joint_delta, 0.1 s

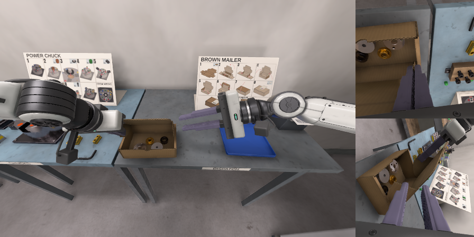R joints 88 69 -92 126 123 -26 72, 426 -57 179, 26 88 -41, 45 26 85, 26. L joints 129 46 -125 131 75 -62 85, 459 176 117, 50 -4 -87, 4 100 -3, 2. Torso joints 343. Base. Head -5 43. Camera 152 -7 457, 73 -7 -68, -9 -100 0

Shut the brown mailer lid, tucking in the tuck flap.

R337491622435747458299500 L500499500501497500504501 B500500500
